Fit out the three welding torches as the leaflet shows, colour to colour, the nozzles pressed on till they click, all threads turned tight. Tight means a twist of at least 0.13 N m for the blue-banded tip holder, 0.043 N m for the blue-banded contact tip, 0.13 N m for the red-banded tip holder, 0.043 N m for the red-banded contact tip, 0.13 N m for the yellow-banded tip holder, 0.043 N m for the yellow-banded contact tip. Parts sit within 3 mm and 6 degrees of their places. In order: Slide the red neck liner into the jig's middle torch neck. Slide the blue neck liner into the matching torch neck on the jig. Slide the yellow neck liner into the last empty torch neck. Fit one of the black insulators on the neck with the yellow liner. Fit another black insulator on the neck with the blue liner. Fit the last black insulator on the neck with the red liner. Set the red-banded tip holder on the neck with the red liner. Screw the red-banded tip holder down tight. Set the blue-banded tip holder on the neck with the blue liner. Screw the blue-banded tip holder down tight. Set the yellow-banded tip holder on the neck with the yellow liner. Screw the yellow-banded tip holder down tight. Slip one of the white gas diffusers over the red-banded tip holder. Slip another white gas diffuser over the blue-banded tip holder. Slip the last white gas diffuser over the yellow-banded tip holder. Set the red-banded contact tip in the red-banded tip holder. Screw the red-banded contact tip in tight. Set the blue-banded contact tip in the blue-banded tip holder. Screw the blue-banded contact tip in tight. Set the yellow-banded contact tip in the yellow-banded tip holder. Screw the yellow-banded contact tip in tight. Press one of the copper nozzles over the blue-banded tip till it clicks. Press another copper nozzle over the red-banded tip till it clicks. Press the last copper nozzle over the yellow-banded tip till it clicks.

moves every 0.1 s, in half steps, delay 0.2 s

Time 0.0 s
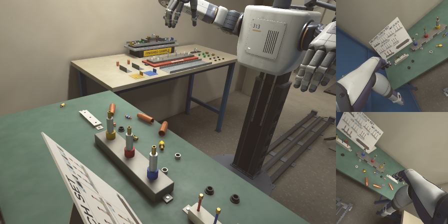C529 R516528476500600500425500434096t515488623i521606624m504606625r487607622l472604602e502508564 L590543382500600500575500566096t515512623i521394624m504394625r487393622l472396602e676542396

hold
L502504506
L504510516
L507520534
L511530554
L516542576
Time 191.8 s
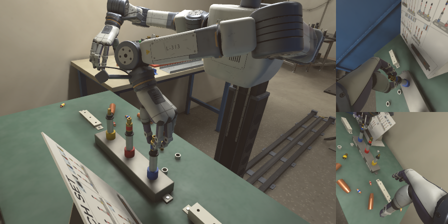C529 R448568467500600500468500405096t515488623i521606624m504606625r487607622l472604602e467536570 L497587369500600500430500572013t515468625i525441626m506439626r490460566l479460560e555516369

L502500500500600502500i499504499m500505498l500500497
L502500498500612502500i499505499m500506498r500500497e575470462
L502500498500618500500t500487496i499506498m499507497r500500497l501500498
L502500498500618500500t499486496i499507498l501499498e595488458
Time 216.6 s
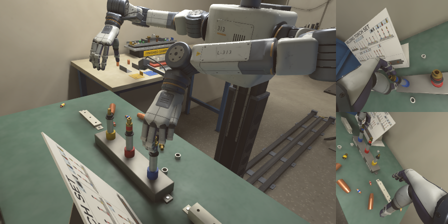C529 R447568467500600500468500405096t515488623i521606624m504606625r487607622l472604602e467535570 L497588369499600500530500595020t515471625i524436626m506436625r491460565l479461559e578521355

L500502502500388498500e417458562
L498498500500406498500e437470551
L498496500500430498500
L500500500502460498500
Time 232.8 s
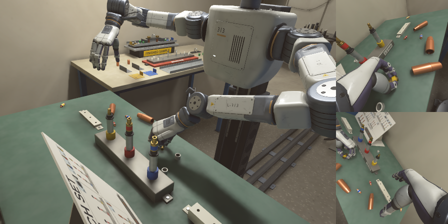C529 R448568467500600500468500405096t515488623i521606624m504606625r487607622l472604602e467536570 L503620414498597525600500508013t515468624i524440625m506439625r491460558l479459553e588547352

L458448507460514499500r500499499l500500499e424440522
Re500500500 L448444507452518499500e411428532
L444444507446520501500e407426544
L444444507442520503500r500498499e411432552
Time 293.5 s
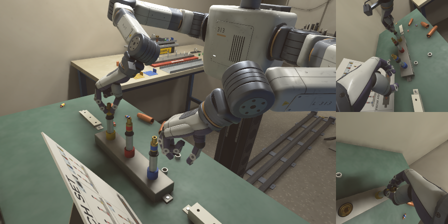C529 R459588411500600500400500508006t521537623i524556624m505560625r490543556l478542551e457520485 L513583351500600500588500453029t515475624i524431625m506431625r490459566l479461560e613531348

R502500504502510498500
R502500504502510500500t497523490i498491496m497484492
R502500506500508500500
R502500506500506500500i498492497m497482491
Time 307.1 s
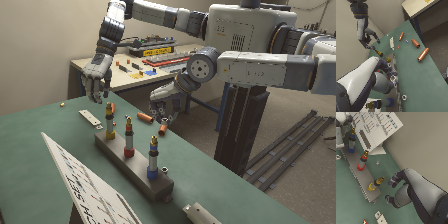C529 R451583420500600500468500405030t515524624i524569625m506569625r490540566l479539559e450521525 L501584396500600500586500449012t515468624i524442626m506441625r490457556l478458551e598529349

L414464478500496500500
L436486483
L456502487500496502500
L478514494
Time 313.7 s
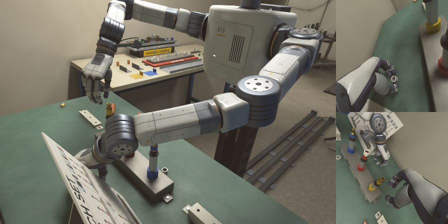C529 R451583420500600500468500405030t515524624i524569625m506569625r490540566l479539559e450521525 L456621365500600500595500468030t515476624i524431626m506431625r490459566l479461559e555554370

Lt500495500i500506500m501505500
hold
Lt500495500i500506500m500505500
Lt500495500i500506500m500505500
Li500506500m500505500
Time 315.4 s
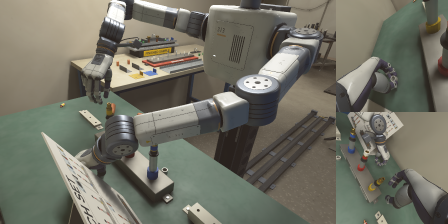C529 R451583420500600500468500405030t515524624i524569625m506569625r490540566l479539559e450521525 L456622365500600500595500468012t515467624i524442626m506440625r490459561l479460555e555554370

L500474498
L500454500
L500428500r499499498l500499499
L504408502
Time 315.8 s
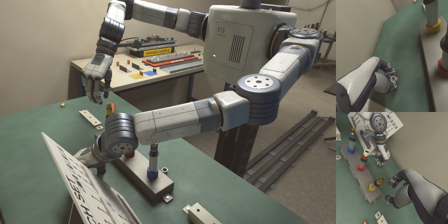C529 R451583420500600500468500405030t515524624i524569625m506569625r490540566l479539559e450521525 L456619365500600500595500468012t515467624i524442626m506440625r490459558l479460552e556552370

L514396500e525436471
L532398503
L556412505
L582426508
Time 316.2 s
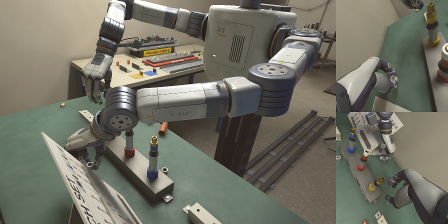C529 R451583420500600500468500405030t515524624i524569625m506569625r490540566l479539559e450521525 L457602365500600500595500468011t515467624i524442626m506440625r490458556l478459551e559543365

L598438508e599454452
L606444510e605458458
L604448512e601464468
L602456512e598474476
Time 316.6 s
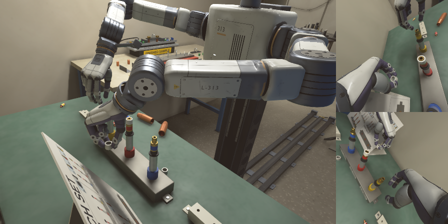C529 R451583420500600500468500405030t515524624i524569625m506569625r490540566l479539559e450521525 L472586366499600499595500468011t515467624i524442626m506440625r490458556l478459551e575532355

L588468508e584482484
L568484507
L542500503
L520510502
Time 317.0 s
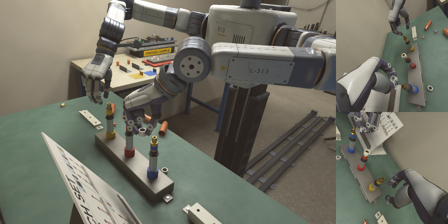C529 R451583420500600500468500405030t515524624i524569625m506569625r490540566l479539559e450521525 L492577368499600499595501469011t515467624i524442626m506440625r490458556l478459551e595526350

L506510500
hold
hold
hold
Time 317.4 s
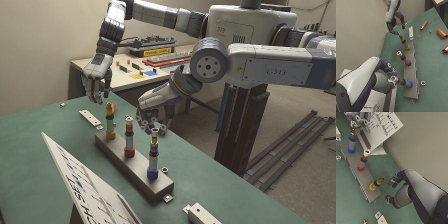C529 R451583420500600500468500405030t515524624i524569625m506569625r490540566l479539559e450521525 L498578369500600500595500468011t515467624i524442626m506440625r490458556l478459551e601526349

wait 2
L500502500
L500504500
L500506502502500500500
L500508502
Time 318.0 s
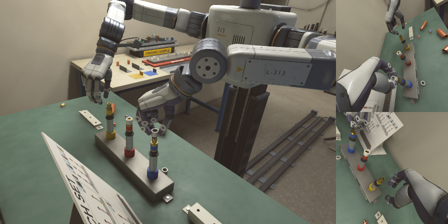C529 R451583420500600500468500405030t515524624i524569625m506569625r490540566l479539559e450521525 L498578369500600500595500468011t515467624i524442626m506440625r490458556l478459551e601526349

L500512500502500502500
L500514500
L500518500
L500518500
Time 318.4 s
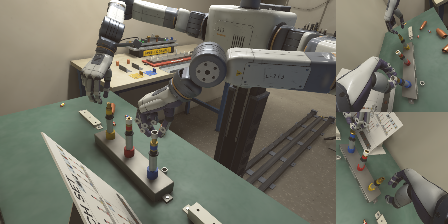C529 R451583420500600500468500405030t515524624i524569625m506569625r490540566l479539559e450521525 L498580369499600501595501468011t515467624i524442626m506440625r490458556l478459551e601527349

L500516500
L500510500
hold
L500502500
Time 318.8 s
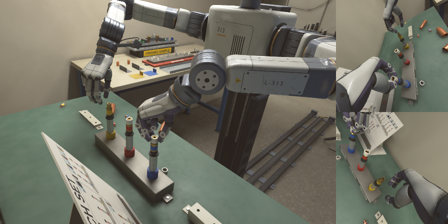C529 R451583420500600500468500405030t515524624i524569625m506569625r490540566l479539559e450521525 L498583369499600501595501468011t515467624i524442626m506440625r490458556l478459551e601529349

Lt500488497r500499500
hold
hold
Lt501490497i499503499m500504498
Lt500501500i499491502m500509492
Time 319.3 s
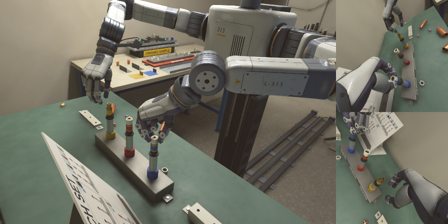C529 R451583420500600500468500405030t515524624i524569625m506569625r490540566l479539559e450521525 L498583369499600501595501468011t514467625i524442626m506440625r490457556l478459551e601529349

Lt500521502i499475503m499519474r500501502l500500501
Lt499536501i494460500m499517461r500501504l500500503
Lt501537499i494466498m500516456r500502507l501503504
Lt502524497i495476495m500510468r500501504l500501504
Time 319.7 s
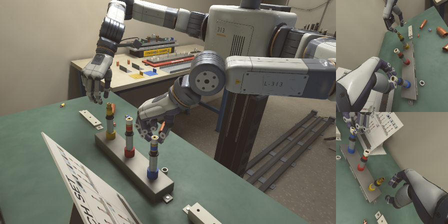C529 R451583420500600500468500405030t515524624i524569625m506569625r490540566l479539559e450521525 L497583369499600501595501468020t514472625i523433628m506442621r490457557l478459552e601530349

Lt502514497i496490497m501500487
Lm501500495r500500502l500500502
Li498498499m501500496
Lt499497501i499502500r500501504l501501503
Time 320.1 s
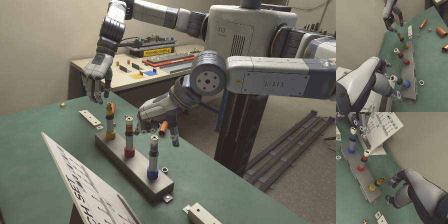C529 R451582420500600500468500405030t515524624i524569625m506569625r490540566l479539559e450521525 L498583369499600501595501468067t515508624i517397625m505456578r490459562l478460556e601529349

R494500508500496500500 L500498500t500485501i500514501
R488500518500492500500 L502494500t500484501i500517501
R469500535500482500500 L500490502i500514501
R451500553500472500500 L500486504498500500500t500490499i500513500
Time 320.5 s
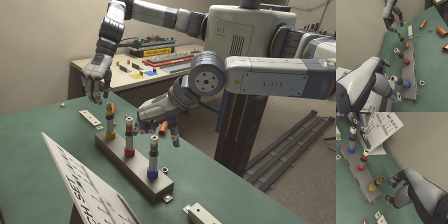C529 R450583420500600500469500405030t515524624i524569625m506569625r490540566l479539559e450521525 L497583369499600501595501468064t515507624i515400625m506456574r490460566l479461559e601529349

R433500571500462498500 L504490508496504500500t500487500i500513500
R424502584500454498500 L508498514492508502500t500485500i500512500
R418500590500450500500 L516514524488512504500t500488500i500512500
R418500590500450500500e509524538 L521526532484516506500t500491500i500505500e512496500
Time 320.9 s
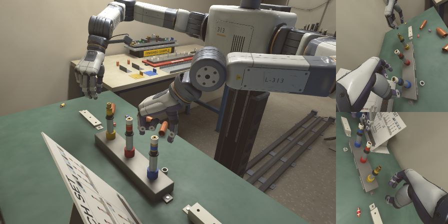C529 R444583428500600500482500402030t515524624i524569625m506569625r490540566l479539559e452525535 L498581369499600500595501468041t515493624i515417625m506456574r490460566l479461559e601529349

R424500584500454500500e504512518 L525536534482520506500t500497500i500505500
R431500573500458500500 L525540536480520508500i500504499m500500499r500500499
R449500555500468502500 L525546536482520508500i500501500m499500500
R467500537502478500500 L523546532484518508500t500498500i500502500
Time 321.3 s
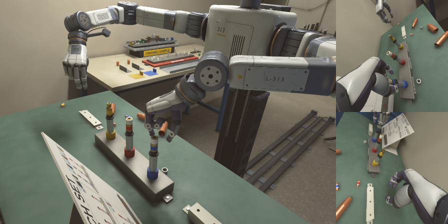C529 R425583448501600500519500402030t515524624i524569625m506569625r490540566l479539559e453529544 L501585375494599490590501457020t515478624i515429625m506457574r490460566l479461559e604528349

R482502518502488500500 L516548522488514506500t500499500i500499500m500500501
L512554516492508504500t500497500i500502500
L506560508t500499500i499500500
L502564504500502500500t500497500i500502500
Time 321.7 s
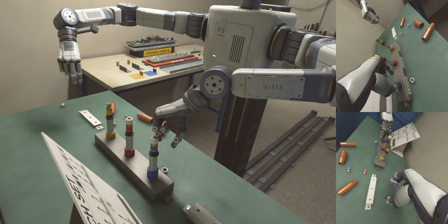C529 R418583457501600500536500407030t515524624i524569625m506569625r490540566l479539559e453531543 L506595381487597479585500447018t515477624i516431625m506457574r490460566l479461559e607532348

R500500500 L500562500t500499500i500499500e492522500
L500558500
L500546500
L500538500
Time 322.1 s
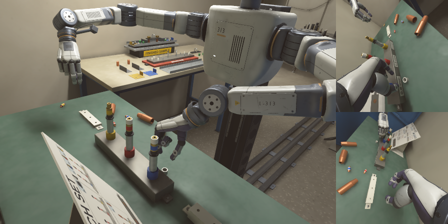C529 R417583457500600500536500407030t515524624i524569625m506569625r490540566l479539559e453531543 L506607382486597478583500445016t515475624i515432625m506457574r490460566l479461559e605538348

L500524500
L500514500
L500506500
hold
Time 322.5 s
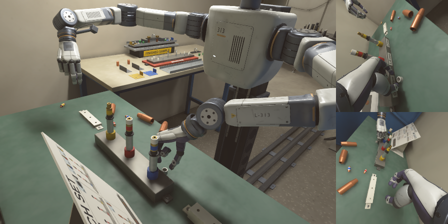C529 R417583457500600500536500407030t515524624i524569625m506569625r490540566l479539559e453531543 L506615382486597479583500445017t515475624i515431625m506457575r490460566l479461559e604541349

L500500500
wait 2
L500506500
L500512500
L500520500500500502500
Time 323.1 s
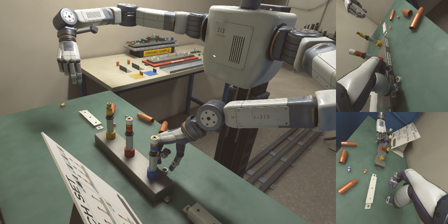C529 R417583457500600500536500407030t515524624i524569625m506569625r490540566l479539559e453531543 L506616382486597478583500445017t515475624i515431625m506457575r490460566l479461559e604542349

L500524498
L500522498
L500514500
hold
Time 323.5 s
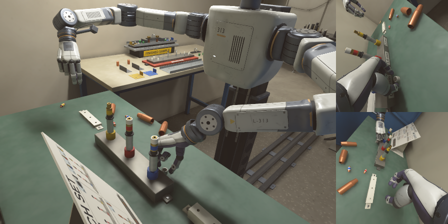C529 R417583457500600500536500407030t515524624i524569625m506569625r490540566l479539559e453531543 L506620382485597478583500445017t515475624i515431625m506457575r490460566l479461559e604544349

L500502500
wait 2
Lt500495500i500504500
hold
Li500504500
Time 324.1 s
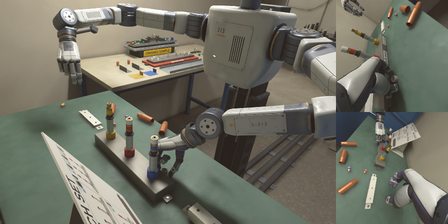C529 R417583457500600500536500407030t515524624i524569625m506569625r490540566l479539559e453531543 L506622382485597478583500445017t515475624i515431625m506457575r490460566l479461559e604545349

Lt500496500i500504500
Lt500496500i500504500
Li500505500
Li500503500
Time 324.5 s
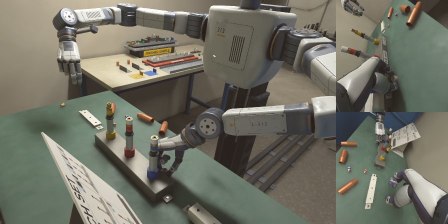C529 R417583457500600500536500407030t515524624i524569625m506569625r490540566l479539559e453531543 L506622382485597478583500445009t516470624i516435625m506457575r490460566l479461559e604545349

Lt500496499i500504499m500500499
Lt500492497i501508497m500500497r500499498l500499498
Lt501488496i502511496r500500497l501500497
Lm500500497r500500497l501500497
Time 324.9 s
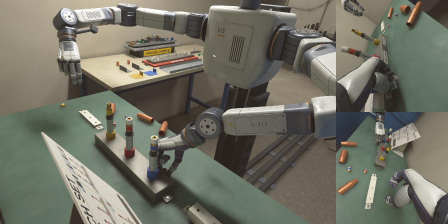C529 R417583457500600500536500407030t515524624i524569625m506569625r490540566l479539559e453531543 L506622382485596478583500445007t516468625i515437626m506457574r490460566l479461559e604545349

Lm500500497r500500497l501499498
Lm500500497r500500497l501500498
Lm500500497l500500498
Lm500500497r500500497l500500498
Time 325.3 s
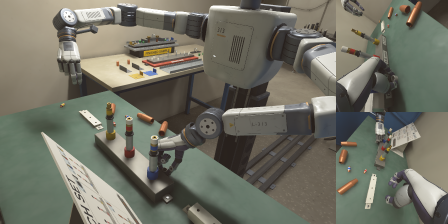C529 R417583457500600500536500407030t515524624i524569625m506569625r490540566l479539559e453531543 L506622382485596478583500445005t516467624i516438625m506456570r490460562l479460556e604545349

L500498500
L500490500i501511497m500500497r500499497l500499498
L500474500
L500454500m500500497l500499498
L498430502500502500500e508458496
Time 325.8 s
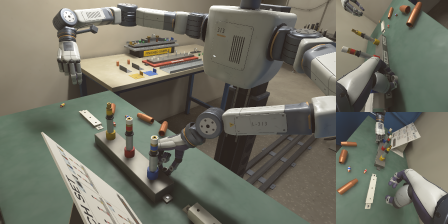C529 R417583457500600500536500407030t515524624i524569625m506569625r490540566l479539559e453531543 L506621382485597478583500445005t516467624i516438625m507456567r490460559l479460553e604545349

L496408502500504500500m500499498r500499499l500499499
L486398508
L472404519500504498500
L451418533r499499499
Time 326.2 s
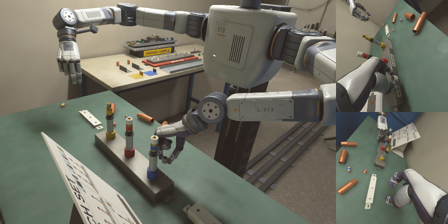C529 R417583457500600500536500407030t515524624i524569625m506569625r490540566l479539559e453531543 L506608382485596478583501444005t516467624i515438625m507456564r490459557l478459552e605537348

L429436543500504500500e424464510
L413448554
L405452560500504500500
L403456562500504500500
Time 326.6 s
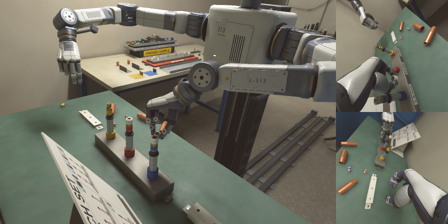C529 R417583457500600500536500407030t515524624i524569625m506569625r490540566l479539559e453531543 L497591388485596479581500442006t516467624i515438625m507455563r490458556l478458551e596530349

L403456560e397478540
L405460558500504502500e403476546
L411464556500504502500
L423478550
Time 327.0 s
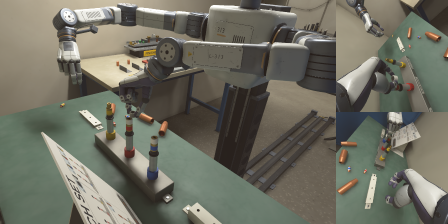C529 R417583457500600500536500407030t515524624i524569625m506569625r490540566l479539559e453531543 L477581400484597479580500440006t516467624i515438625m507455563r490458556l478458551e575525356

L441490537500502500500
L462504523
L482510510
L496510502500500502500
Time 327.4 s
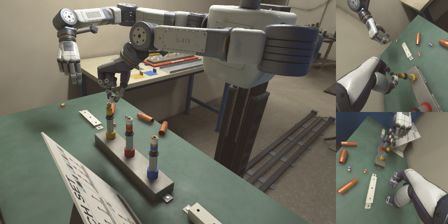C529 R417583457500600500536500407030t515524624i524569625m506569625r490540566l479539559e453531543 L461576410484597480579500438006t516467624i515438625m507455563r490458556l478458551e559523365

L500506500
hold
hold
hold
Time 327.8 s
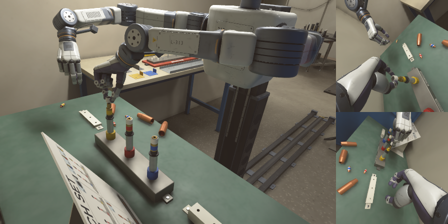C529 R417583457500600500536500407030t515524624i524569625m506569625r490540566l479539559e453531543 L459578411484597480578500438006t516467624i515438625m507455563r490458556l478458551e557524367

hold
L500500500500500502500
L500502500502500504500
L500506500
L500510500502500502500
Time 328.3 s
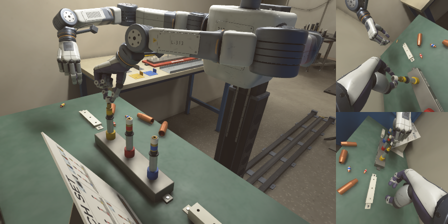C529 R417583457500600500536500407030t515524624i524569625m506569625r490540566l479539559e453531543 L459578411482596480578501438006t516467624i515438625m507455563r490458556l478458551e557524366

L500512500
L500516500
L500518500
L500518500
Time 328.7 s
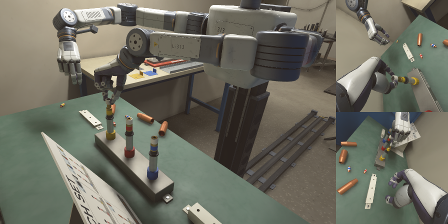C529 R417583457500600500536500407030t515524624i524569625m506569625r490540566l479539559e453531543 L459580411481596481578503438006t516467624i515438625m507455563r490458556l478458551e558526366

L500514498
L500510500
hold
hold
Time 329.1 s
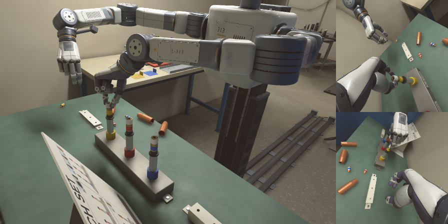C529 R417583457500600500536500407030t515524624i524569625m506569625r490540566l479539559e453531543 L459583411481596481578503438006t516467624i515438625m507455563r490458556l478458551e557528366

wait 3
Lt500495499i501506499
Lt499500500i500501500
Lt500502500i500498500
Lt500504500i500496500
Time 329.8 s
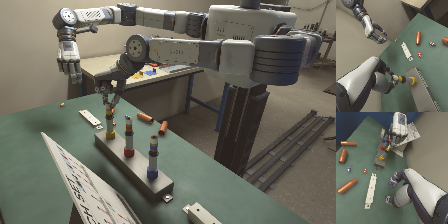C529 R417583457500600500536500407030t515524624i524569625m506569625r490540566l479539559e453531543 L459583411481596481578503438006t516468624i515438626m507455563r490458556l478458551e557528366

Lt501506500i500494500m500500502r500501502l500501501
Lt500506500m500500504r501503503l500500503
Lm500500506r500501506l500501504
Lm500500506r500501504
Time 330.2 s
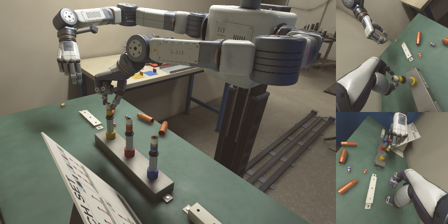C529 R417583457500600500536500407030t515524624i524569625m506569625r490540566l479539559e453531543 L459583411481596481578503438014t516473624i515433626m507455564r490459557l478459552e557528366

Lr500500503l501502505
Lr500500502l501502503
Lm500500502r500500502l501501503
Lr500500502
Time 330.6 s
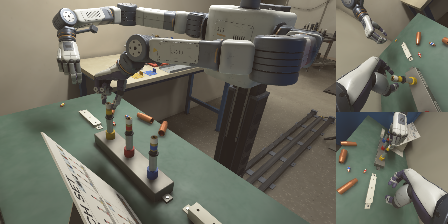C529 R417583457500600500536500407030t515524624i524569625m506569625r490540566l479539559e453531543 L459583411481596481578503438017t515475624i515431626m507455570r490460562l478460557e557528366

L500494500m499500502r500500502l500500501
L500484500r500500502l500500501
L500474500m500500502e502484500
L502470500e504476500
L500474500m500501501e504480500
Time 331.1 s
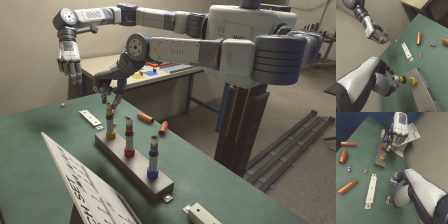C529 R417583457500600500536500407030t515524624i524569625m506569625r490540566l479539559e453531543 L459582411481596481578503438017t515475624i515431626m506456572r490460565l478461559e557528366

Lm500501501e502492500
hold
hold
hold
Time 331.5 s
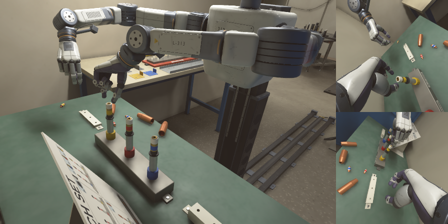C529 R417583457500600500536500407030t515524624i524569625m506569625r490540566l479539559e453531543 L459577411481596481578503438017t515475624i515431626m506456574r490460566l478461560e558524366

L500494502502496500500t500499500i500504499
L498488506504488498500t500494499i500508498m500500498r500499499l501500499
L494490520508476494500t500499500i500502499m499500500r500500501l501500500
L493500536512466492500t500496499i500504499m500500499r500500499l500500499
L489518556514456492500t500500501i500498501m500500501r500500501l500500501
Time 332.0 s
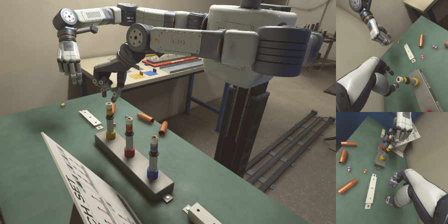C529 R417583457500600500536500407030t515524624i524569625m506569625r490540566l479539559e453531543 L459576412482597482581504441014t515474624i516434625m506457574r490460565l479461559e557523366

L487532568516450492500t500498500i500501500l500500499
L486544576520448492500t500494499i500505499m500500498r500499498l500500498
L486550578522446494500t500499500i500501500m500499500r500500501l501500500
L486554578522446496500t500496499i500504499m500500499r500500499l501500500e451522553
